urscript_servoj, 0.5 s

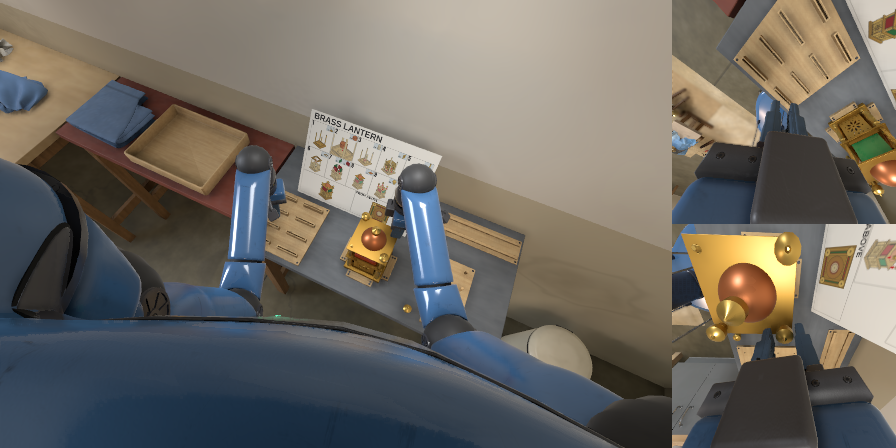R joints -22 14 92 0 -106 -69, 488 -54 193, 0 0 -100, 100 1 0, 31. L joints 13 4 104 0 -108 12, 450 298 189, 0 0 -100, 42 -91 0, 13. Torso joints 823. Base. Camera 91 16 948, 43 12 -89, 26 -97 0
servoj([-0.3757, 0.2448, 1.6078, 0.0045, -1.8558, -1.2083]) # right
rq_move(170) # right
servoj([0.2184, 0.0768, 1.8120, 0.0005, -1.8857, 0.2181]) # left
rq_move(219) # left
set_torso([0.823])
set_base([0.000, 0.000, 0.0000])

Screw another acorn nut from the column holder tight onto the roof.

servoj([-0.3771, 0.2433, 1.6097, 0.0014, -1.8530, -2.3097]) # right
set_base([0.000, 0.000, 0.0001])
